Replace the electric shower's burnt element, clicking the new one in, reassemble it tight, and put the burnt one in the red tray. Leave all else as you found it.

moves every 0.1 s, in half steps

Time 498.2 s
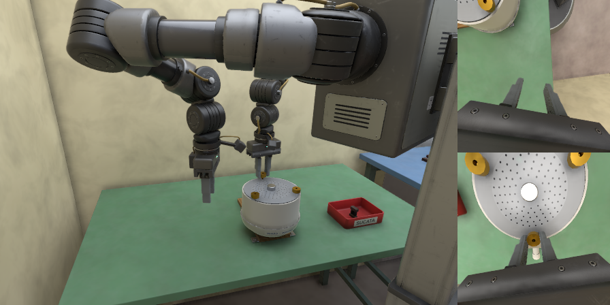C520 R530609477500600500408500461024e564501512 L487596418500600500487500401042e445497386

R500506500500508500500
R500502500500546500500
R500500500500590500500
R500500500500616500500
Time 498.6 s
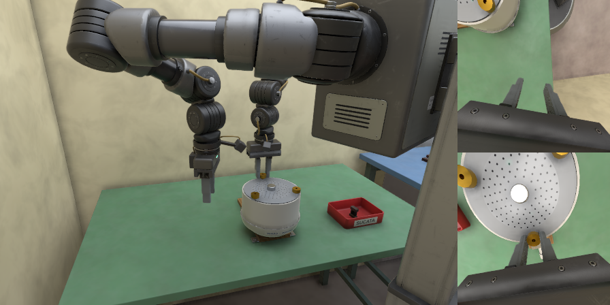C520 R530609477500600500401500488024e565504513 L487596418500600500487500401042e445497386

R500500500500622500500
R500500500500622500500
R499500499500622500500
R499500499500622500500
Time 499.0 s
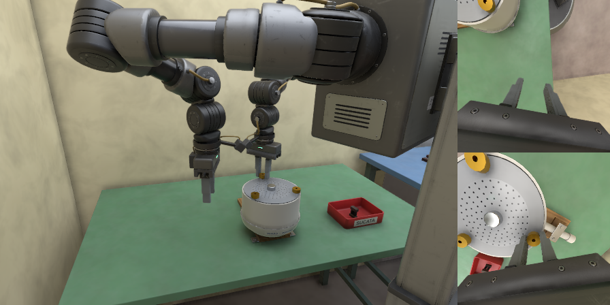C520 R530609477500600500424500566024e568511515 L487596418500600500487500401042e445497386

R499500499500624500500
R499500499500622500500e507522504
R499500499500622500500e499504499
R499500499500624500500
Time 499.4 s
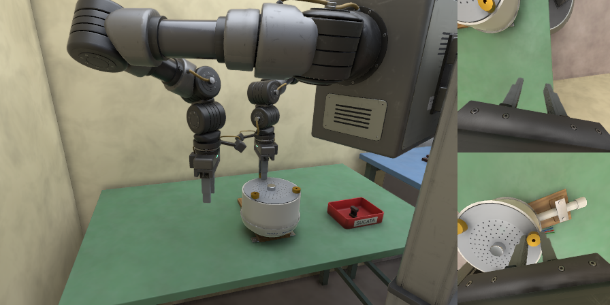C520 R531609477500600500499500600024e569515516 L487596418500600500487500401042e445497386

R499500501500622500500e499496499
R499500501500622500500
R499500501500622500500e496492496 L500500500
R499500501500622500500
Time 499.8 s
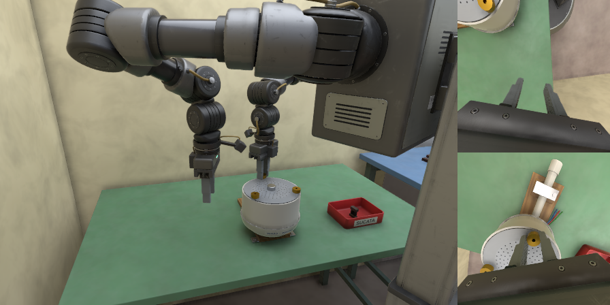C520 R530609477500600500573500568024e569515516 L487596418500600500487500401042e445497386

R499500501500622500500e497496497
R499500501500624500500e499500499
R499500501500622500500e496490499
R499500501500622500500e499500499
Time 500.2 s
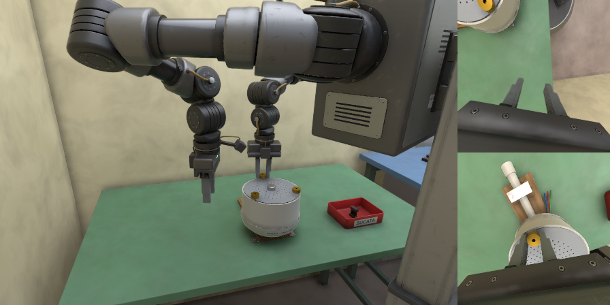C520 R530609477500600500600500492024e569515516 L487596418500600500487500401042e445497386

R499500501500622500500e500504500
R500500500500622500500e500500500
R501500501500624500500e500502500
R501500501500622500500e499498499
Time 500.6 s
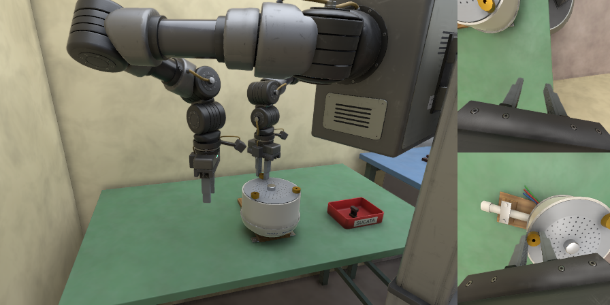C520 R530609477500600500560500420024e569515516 L487596418500600500487500401042e445497386

R501500501500622500500e501502501
R501500501500622500500e500498500
R500500500500616500500e501500501
R500500500500576500500
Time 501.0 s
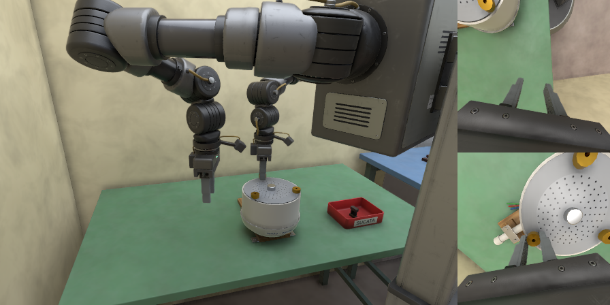C520 R530609477500600500483500401024e569515516 L487596418500600500487500401042e445497386

hold
hold
hold
R500500500500454500510
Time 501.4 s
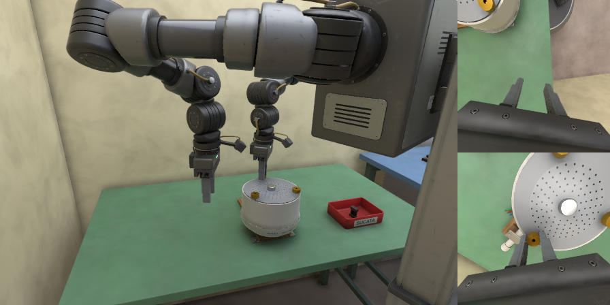C520 R530609477500600500469500405024e569516516 L487596418500600500487500401042e445497386

R500500500500408500509
R500500500500382500500e493470496
R500498500500378500500
R500498500500378500500e489464492
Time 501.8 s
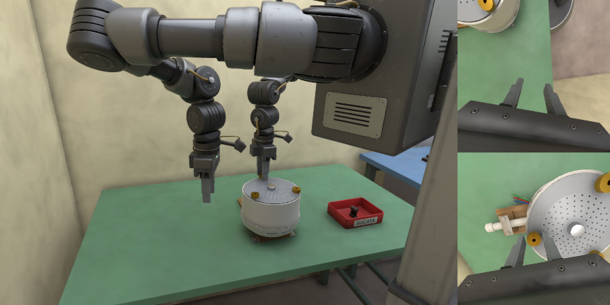C520 R530609477500600500538500407034e568511515 L487596418500600500487500401042e445497386

R501500499500376500500
R501500499500378500500
R500498500500378500500
R501500501500378500500e493482493
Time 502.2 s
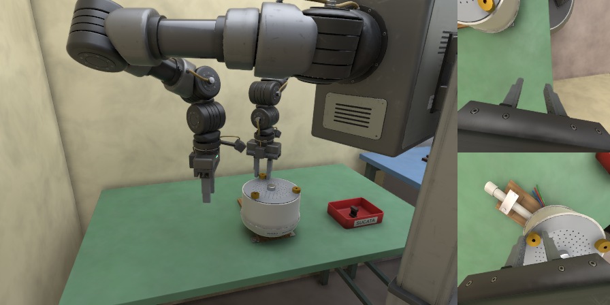C520 R530609477500600500594500466033e565505513 L487596418500600500487500401042e445497386

R500500500500378500500e494490494
R501500499500378500500e499498499
R500498500500378500500e501502501
R501498501500378500500e501500501
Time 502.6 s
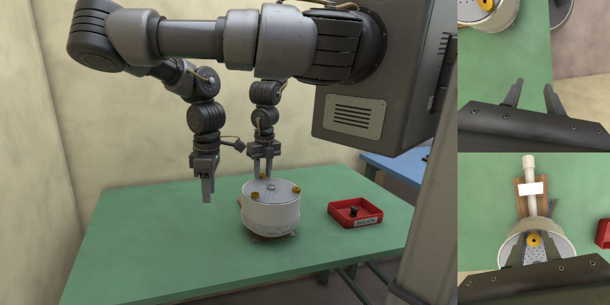C520 R530609477500600500588500547033e565504512 L487596418500600500487500401042e445497386

R500500500500376500500e500502500
R500500500500376500500e499500499
R501502499500376500500e501506501
R500498500500378500500
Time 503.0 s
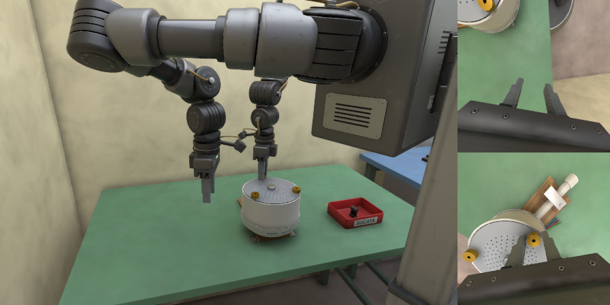C520 R530609477500600500524500597033e565504512 L487596418500600500487500401042e445497386

R500500500500378500500e500502500
R500500500500380500500
R501500501500378500500e503504503
R500500500500376500500e500502500
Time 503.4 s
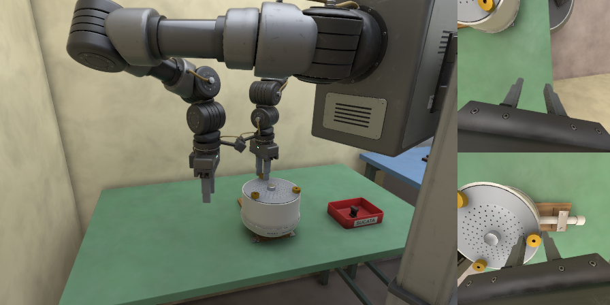C520 R530609477500600500444500583033e565503512 L487596418500600500487500401042e445497386

R501500501500378500500e504506504
R500500500500378500500e500500500 Le500498500
R500500500500378500500e500502500
R501500499500378500500
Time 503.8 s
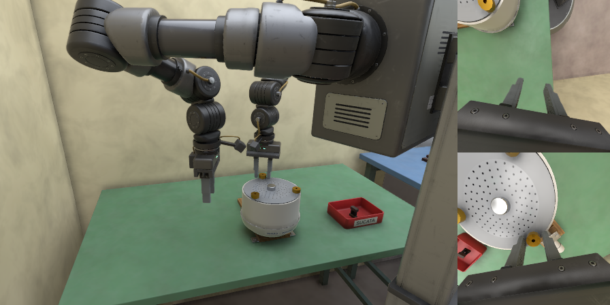C520 R530610477500600500401500515033e565504512 L487596418500600500487500401042e445497386

R501498499500392500467
R501500499500466500500
R500500500500550500500
R500500500500602500500
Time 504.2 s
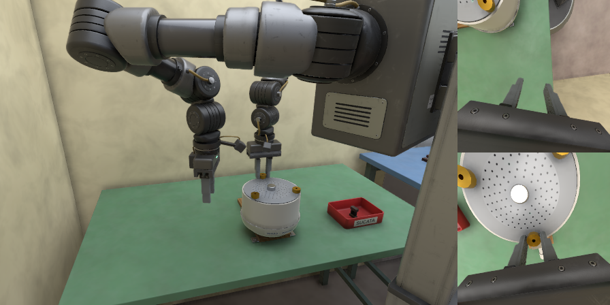C520 R530609477500600500401500487025e565503512 L487596418500600500487500401042e445497386

R500500500500616500500
R500500500500618500500
R500500500500616500500
R500500500500616500500
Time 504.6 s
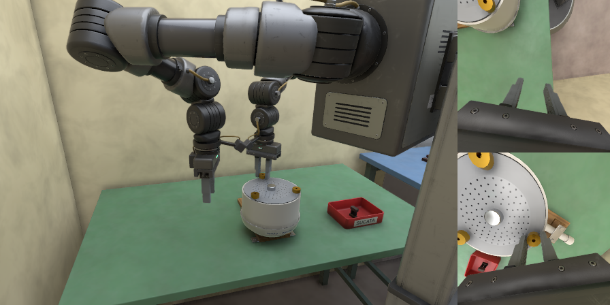C520 R530609477500600500421500561025e567509514 L487596418500600500487500401042e445497386

R500500500500616500500
R500500500500614500500
R500500500500616500500e509522506
R500500500500616500500e501504501
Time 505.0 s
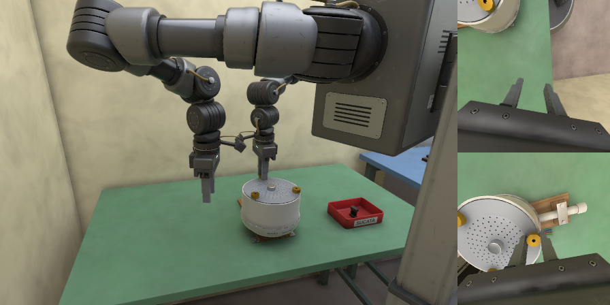C520 R530610477500600500488500599025e569515516 L487596418500600500487500401042e445497386

R500500500500616500500
R500500500500614500500e500500500
R500500500500616500500e500500500
R500500500500616500500e496488499
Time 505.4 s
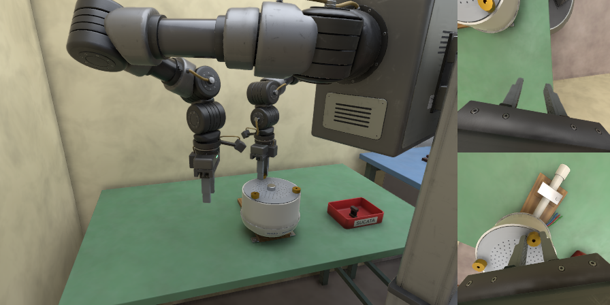C520 R530610477500600500562500579025e569515516 L487596418500600500487500401042e445497386

R500500500500616500500
R500500500500614500500e500500500
R500500500500616500500e500500500
R500500500500616500500e499500499
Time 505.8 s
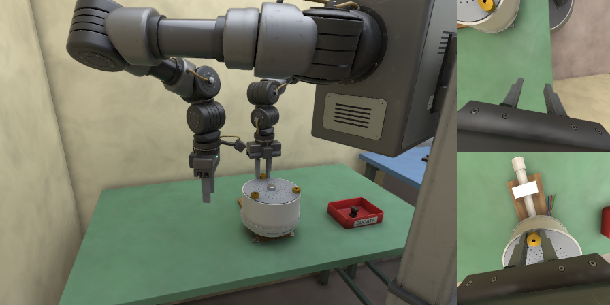C520 R530610477500600500599500512025e569515516 L487596418500600500487500401042e445497386

R500500500500616500500e499500499
R500500500500614500500
R500500500500614500500e499498499
R500500500500616500500
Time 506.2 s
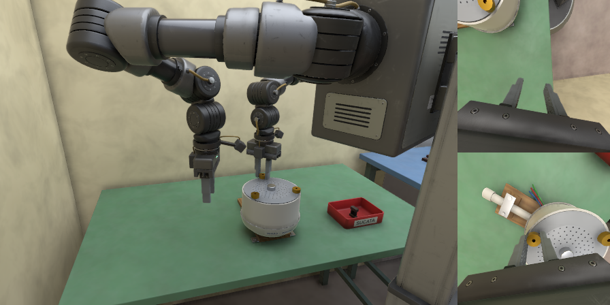C520 R530610477500600500579500438025e569516516 L487596418500600500487500401042e445497386

R500500500500618500500e497498497
R500500500500616500500e499500499
R500500500500616500500
R500500500500616500500e499502499
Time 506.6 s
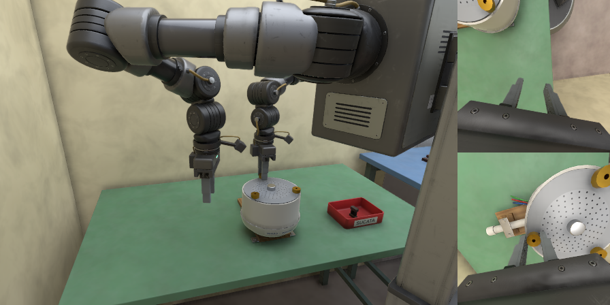C520 R530610477500600500511500401025e570516516 L487596418500600500487500401042e445497386

R500500500500610500500e499500499
R500500500500570500500
R500500500500530500500
hold
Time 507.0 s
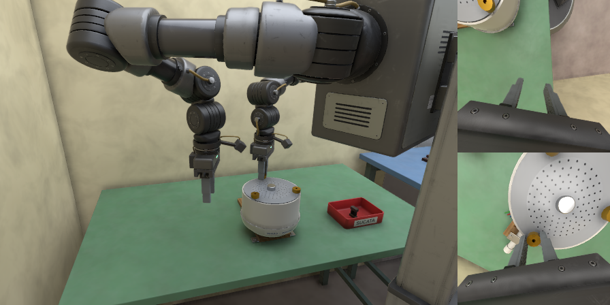C520 R530610477500600500461500408025e570517516 L487596418500600500487500401042e445497386

hold
R500500500500454500510
R500500500500408500507e489472494
R500500500500380500500
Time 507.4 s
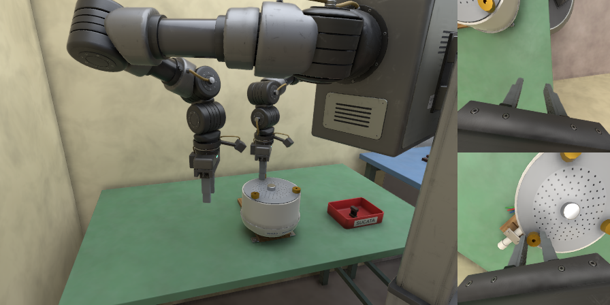C520 R530610477500600500488500401031e569514516 L487596418500600500487500401042e445497386

R500500500500378500500
R501500499500376500500
R503500500500378500500e489466489
R503500500500378500500
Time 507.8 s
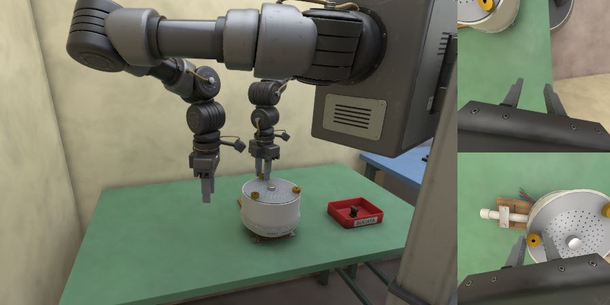C520 R531610477500600500565500424032e567509514 L487596418500600500487500401042e445497386

R499498501500376500500
R500500500500376500500e494486494
R499498501500376500500e499496499
R501500499500378500500e500502500
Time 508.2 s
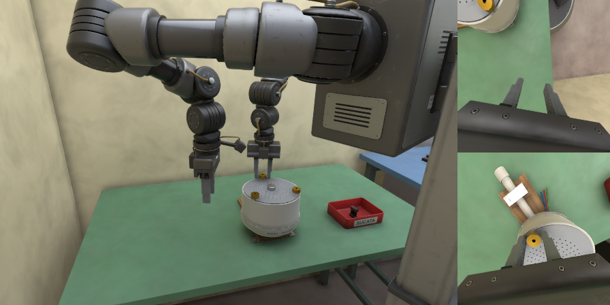C520 R530610477500600500600500498032e565505513 L487596418500600500487500401042e445497386

R500498500500378500500e496496496
R501500499500378500500e497500497
R500498500500378500500
R500500500500378500500e501500501 Le500502500
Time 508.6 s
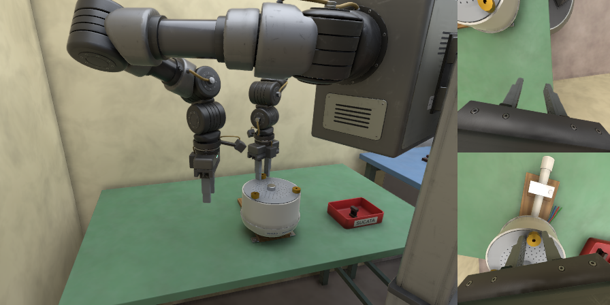C520 R530610477501600500569500573032e565504512 L487596418500600500487500401042e445497386

R500500500500378500500e504506504 Le500502500
R501502501500378500500e504506504 Le500504500
R501500501500378500500e500502500
R500500500500378500500e499498499
